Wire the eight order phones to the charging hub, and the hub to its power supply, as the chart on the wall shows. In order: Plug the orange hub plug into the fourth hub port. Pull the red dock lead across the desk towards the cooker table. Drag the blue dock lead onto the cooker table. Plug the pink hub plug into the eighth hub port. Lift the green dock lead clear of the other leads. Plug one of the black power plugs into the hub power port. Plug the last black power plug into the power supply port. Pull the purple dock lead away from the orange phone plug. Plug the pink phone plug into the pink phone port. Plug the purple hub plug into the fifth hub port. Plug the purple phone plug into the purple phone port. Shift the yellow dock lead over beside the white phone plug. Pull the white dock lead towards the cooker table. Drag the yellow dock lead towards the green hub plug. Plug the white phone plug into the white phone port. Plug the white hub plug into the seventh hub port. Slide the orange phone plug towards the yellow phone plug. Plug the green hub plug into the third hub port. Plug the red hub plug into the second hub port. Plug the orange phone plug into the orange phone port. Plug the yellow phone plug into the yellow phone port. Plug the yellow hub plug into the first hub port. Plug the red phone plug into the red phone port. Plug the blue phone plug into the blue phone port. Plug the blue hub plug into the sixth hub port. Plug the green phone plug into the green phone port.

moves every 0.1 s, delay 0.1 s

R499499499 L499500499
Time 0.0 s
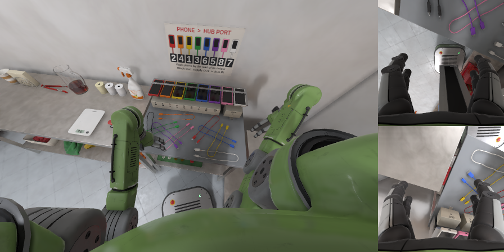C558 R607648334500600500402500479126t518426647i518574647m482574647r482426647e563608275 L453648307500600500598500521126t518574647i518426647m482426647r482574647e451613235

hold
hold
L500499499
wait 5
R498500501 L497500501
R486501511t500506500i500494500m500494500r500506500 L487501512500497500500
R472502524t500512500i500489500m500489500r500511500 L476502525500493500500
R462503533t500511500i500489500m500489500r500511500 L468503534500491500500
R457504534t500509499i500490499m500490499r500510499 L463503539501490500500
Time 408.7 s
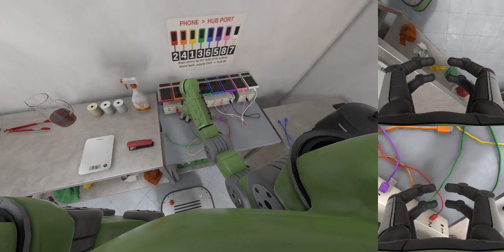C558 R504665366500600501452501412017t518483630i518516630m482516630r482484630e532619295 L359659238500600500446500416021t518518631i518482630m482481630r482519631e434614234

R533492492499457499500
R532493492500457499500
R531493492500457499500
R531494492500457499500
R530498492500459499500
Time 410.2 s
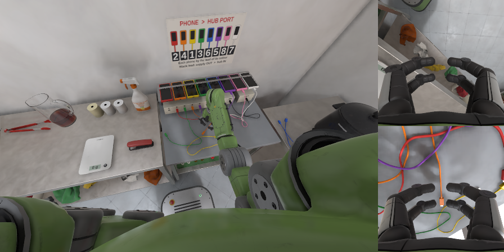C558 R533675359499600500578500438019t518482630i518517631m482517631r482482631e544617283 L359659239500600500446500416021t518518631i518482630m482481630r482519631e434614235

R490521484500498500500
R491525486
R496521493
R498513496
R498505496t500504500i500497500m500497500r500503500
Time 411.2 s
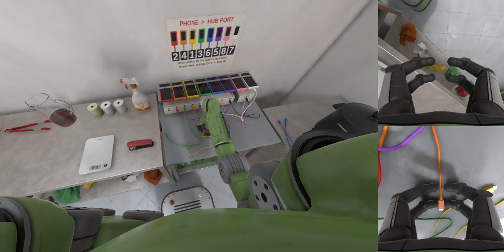C558 R529685354500600500579500439008t518488630i518512631m482513631r482487631e544622278 L359659239500600500446500416021t518518631i518482630m482481630r482519631e434615235

Rt500503500i500495500m500500499r500500499
Rt500504500i500495500
Rt500504500i500496500
Rt500504500i500495500
Rt500502499i500497499
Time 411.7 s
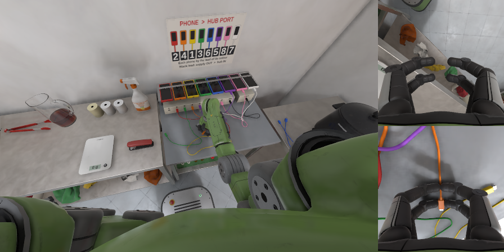C558 R529685354500600500579500439000t518492631i518507631m482513631r482487631e544622278 L359659239500600500446500416021t518518631i518482630m482481630r482519631e434615235

Rt500509493i500485490m500485492r500515492
R501502499500500500500t500518484i500473476m500473480r500527480
Rt500524478i500466465m500467470r500533470
hold
Ri500467467
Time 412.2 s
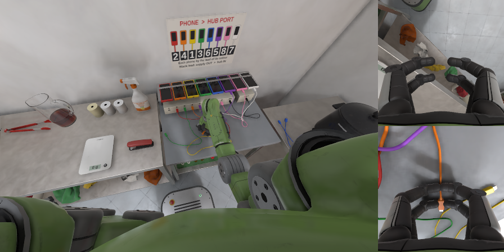C558 R529685354500600500579500439000t518493631i518505630m482512630r482488630e544622278 L359659239500600500446500416021t518518631i518482630m482481630r482519631e434615235

Rm500467471
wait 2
R501500499
R501496499
R502485500
R502471501
R498459499
R494456496500503500500
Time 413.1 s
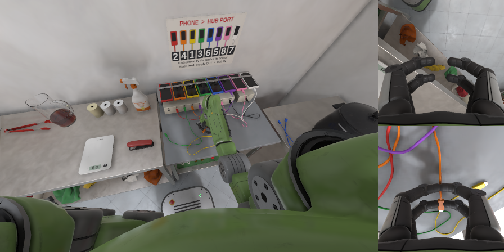C558 R530677354500600500579500439000t518493631i518505630m482512630r482488630e544620278 L359659239500600500446500416021t518518631i518482630m482481630r482519631e434614235

R486469493499518500500
R479488490499535500500
R476500489499543500500
R475505489500543500500
R473508495500540500500
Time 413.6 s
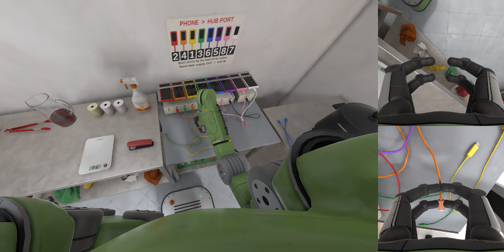C558 R520667350500600500540500408000t518493631i518505630m482512630r482488630e542618277 L359659239500600500446500416021t518518631i518482630m482481630r482519631e434615235

R472508502500538500500
R476499512500540501500
R480488518500543501500
R482481523500544501500
R481478525500543500500
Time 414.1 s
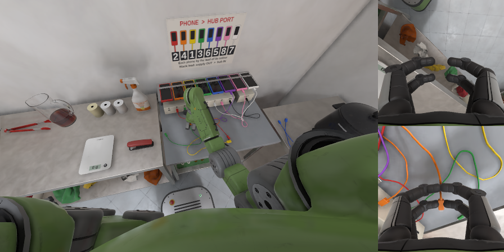C558 R507667355500600500465500406000t518493630i518505630m482512630r482488630e536621284 L359659239500600500446500416021t518518631i518482630m482481630r482519631e434615235

R481476526500544500500
R481476526501544500500
R481479526501544501500
R483482526501541501500
R486489529501528500500
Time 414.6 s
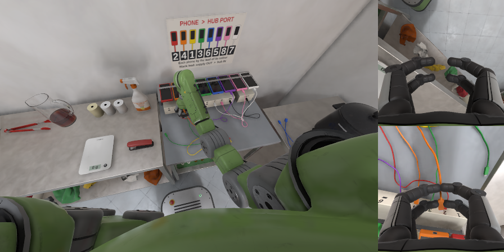C558 R496655369500600500408500461000t518493630i518506630m482512630r482488630e528614300 L359659238500600500446500416021t518518631i518482630m482481630r482519631e434614235

R489496529501513500500
R495499518501504501500
R500499506501501501500
hold
hold
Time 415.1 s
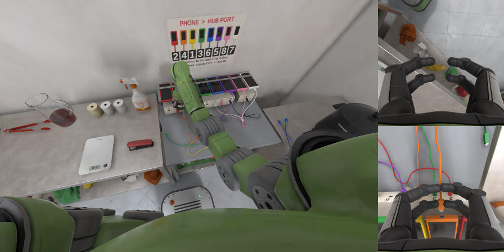C558 R492654379501600500402501480000t518493630i518506630m482512630r482488630e523609310 L360659238500600500446500416021t518518631i518482630m482481630r482519631e435614234

hold
hold
hold
hold
L501499499
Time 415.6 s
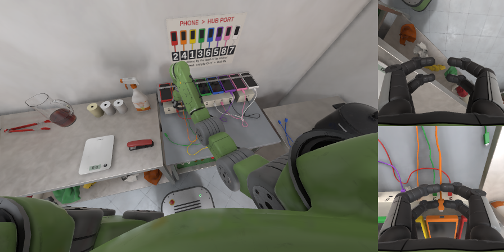C558 R492654379500600500402500480000t518493630i518506630m482512630r482488630e523609310 L359659238500600500446500416021t518518631i518482630m482481630r482519631e434614234

R501499500
R500499504
R498499509
R498499509
R499499507
hold
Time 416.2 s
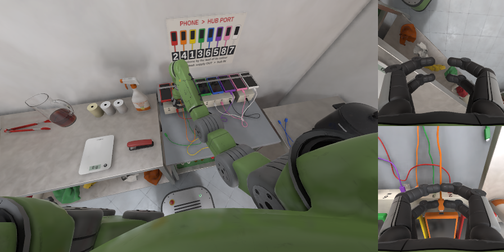C558 R491654382500600500402500480000t518493630i518506630m482512630r482488630e522607313 L359659238500600500446500416021t518518631i518482630m482481630r482519631e434614234

hold
hold
hold
hold
R501500501
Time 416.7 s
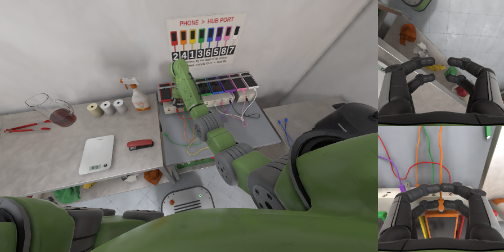C558 R491653383500600500402500480000t518493630i518506630m482512630r482488630e522607314 L359659238500600500446500416021t518518631i518482630m482481630r482519631e434614234

R500500503
R500500504
R501499504
R501499503
hold
